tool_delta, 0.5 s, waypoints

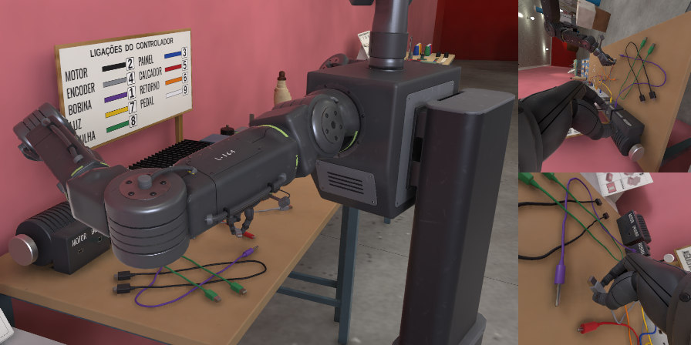R -45 608 1291, -10 97 24, -95 -2 -30, 5, tips 14 24 104, 13 46 106, 5 38 53, -9 36 47, -18 35 43. L -317 374 943, -41 82 40, -70 0 -72, 18, tips 12 -18 104, 13 -60 106, 6 -37 62, -8 -34 55, -18 -33 50. Base. Camera 652, 1 33 94, 100 -2 0

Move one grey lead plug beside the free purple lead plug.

R523550501512499546495t501518494i504482492m500500500r500500500l500499500 L500500500500500500499t500500500i500500500m500500500r500500499l500500500 B500500500
